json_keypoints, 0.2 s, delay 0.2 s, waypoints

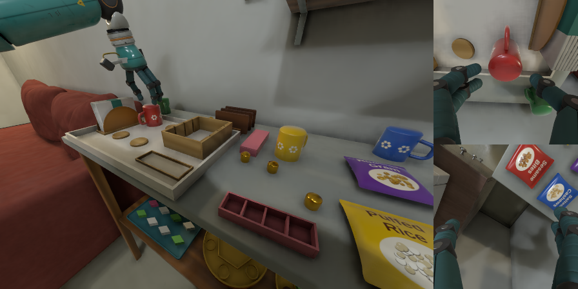R 426 -276 221, -1 0 -100, 64 77 -1, 126, tips 0 -75 146, 12 74 147, -12 74 147. L 368 581 104, 23 6 -97, -23 97 0, 67, tips 0 43 145, 12 -41 147, -12 -41 147. Base. Head 44 28. Camera 166 63 193, 64 61 -47, 69 -72 0
{"right": {"points": [427.5, -275.6, 341.3, 380.0, -332.5, 221.9, 472.8, -219.7, 220.6], "thumb": [0.0, -74.9, 145.6], "index": [11.5, 73.7, 146.7], "middle": [-11.5, 73.7, 146.7]}, "left": {"points": [339.9, 574.2, 220.5, 358.0, 623.1, 104.0, 377.9, 538.7, 104.0], "thumb": [0.0, 42.6, 145.2], "index": [11.5, -41.3, 146.5], "middle": [-11.5, -41.2, 146.5]}, "base": [0.0, 0.0, 0.000], "head": [0.767, 0.489]}

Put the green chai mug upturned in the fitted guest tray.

{"right": {"points": [426.6, -276.4, 341.2, 379.0, -333.3, 221.9, 471.8, -220.5, 220.6], "index": [11.5, 73.6, 146.8], "middle": [-11.5, 73.6, 146.8]}, "left": {"points": [343.7, 577.8, 230.5, 360.7, 630.3, 114.0, 382.4, 538.5, 114.0], "thumb": [0.0, 46.6, 145.2], "index": [11.5, -45.8, 146.5], "middle": [-11.5, -45.7, 146.5]}, "base": [-0.3, 0.3, 0.000], "head": [0.766, 0.489]}
